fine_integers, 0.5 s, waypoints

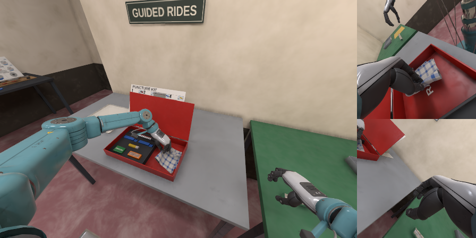R 422 -225 163, 29 8 -95, 92 25 30, 41, tips 15 19 125, 21 75 126, 4 75 125. L 508 243 57, 0 0 -100, 3 100 0, 0, tips 15 -35 125, 21 -49 125, 5 -49 125. Base. Head 19 37. Camera 143 29 597, 75 26 -61, 33 -94 0
42207,-22502,16308,17839,23354,3629,4092,1526,1892,12452,2112,7496,12569,411,7472,12505,50792,24338,5715,496,31392,15,0,1493,-3507,12511,2083,-4926,12530,547,-4900,12510,0,0,0,3395,6535

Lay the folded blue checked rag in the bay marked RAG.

42202,-22511,16308,17838,23352,3629,4077,1528,1847,12435,2116,7490,12572,423,7554,12528,50813,27100,2846,505,31380,77,40,1917,-7091,10817,1862,-2737,11420,506,-3865,11890,-6,17,0,3406,6537
